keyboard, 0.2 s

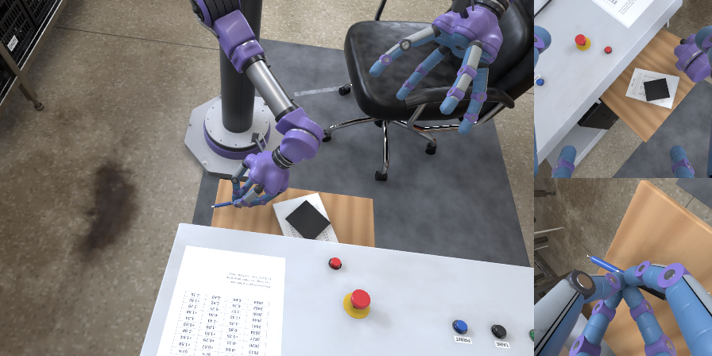R 2 940 445, -55 80 -24, 80 43 -42, 0, tips 0 -8 178, 16 -1 178, 0 11 179, -13 1 180. L 355 532 486, -46 67 -59, -89 -30 35, 195, tips 0 110 179, 110 0 179, 0 -110 179, -110 0 179. Camera 999, 7 87 48, 100 -8 0

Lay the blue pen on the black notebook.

R> d5 r2 s7 i2 q5 l2 ring -2 0 0
